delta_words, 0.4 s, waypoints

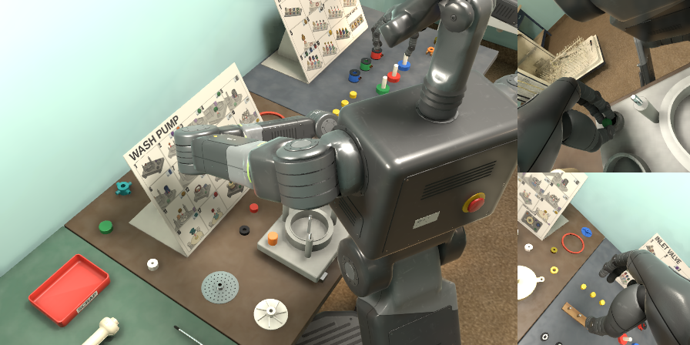R 347 787 1190, 0 100 -1, -90 0 44, 62, tips 15 8 124, 24 85 125, 6 85 125, -9 40 66, -21 39 59. L 239 1039 894, 0 100 0, -89 0 46, 7, tips 16 -36 124, 24 -57 125, 6 -59 125, -10 -43 56, -22 -42 51. Base. Camera 1927, 0 72 69, 100 -1 0

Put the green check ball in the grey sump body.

R right 0 tipaway 0 close 1t500500500i500500500m500500500r500500500l500500500 L right 1 up 1 near 3 close 7t500490497i498505498m500505498r500501500l500500500 B500500500
